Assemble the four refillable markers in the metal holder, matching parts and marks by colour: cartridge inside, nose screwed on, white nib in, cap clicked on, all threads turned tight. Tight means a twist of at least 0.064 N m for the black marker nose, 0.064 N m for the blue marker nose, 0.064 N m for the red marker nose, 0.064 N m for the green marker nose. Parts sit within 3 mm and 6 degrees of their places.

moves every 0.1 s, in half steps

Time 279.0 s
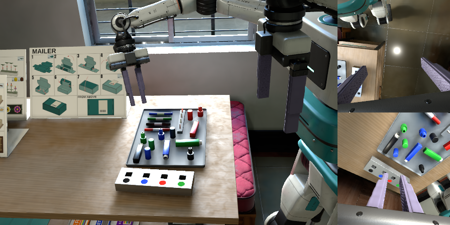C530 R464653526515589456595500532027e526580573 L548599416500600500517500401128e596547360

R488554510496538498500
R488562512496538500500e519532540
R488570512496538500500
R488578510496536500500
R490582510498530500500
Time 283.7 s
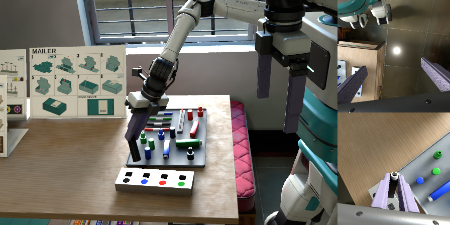C530 R457672507454588506570532564019e522579562 L548599416500600500517500401128e596547360

R496492474524478518500e488510472
R496494474524478518500
R494494474526478518500
R496496472526478518500e489510460
R496496472524480518500e489522466
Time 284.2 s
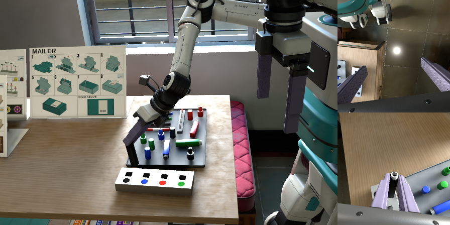C530 R456670499437576514549525583019e519580553 L548599416500600500517500401128e596547360

R494496474524480518500
R494498474526478518500
R496500474526478518500
R496500474526478518500
R496502474526478518500
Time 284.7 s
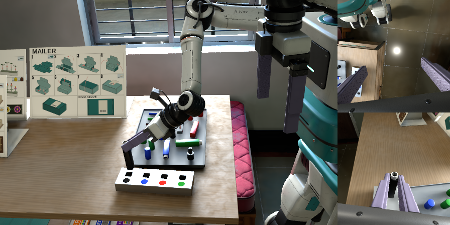C530 R455670492421560516527510596019e517584541 L548599416500600500517500401128e596547360

R496510476524480518500
R496518478520482516500
R498512486512488510500
hold
hold
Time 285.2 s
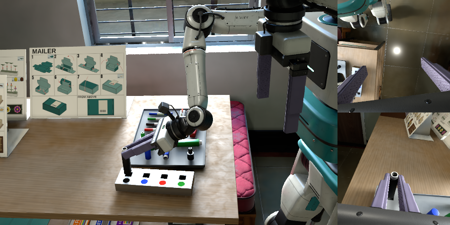C530 R454672488414550514516500599019e516588534 L548599416500600500517500401128e596547360

hold
hold
R500504500500500498500
R502508500
R502510500
R500510500502500500500
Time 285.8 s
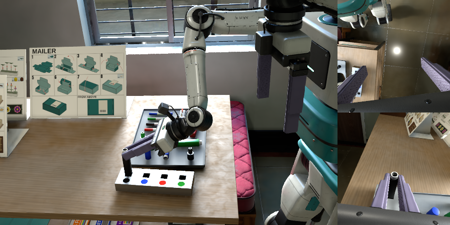C530 R455673488415550514516500599019e516588534 L548599416500600500517500401128e596547360

R500510500
R500510500
R500512500
R500512500e500506492
R500510500e500504494
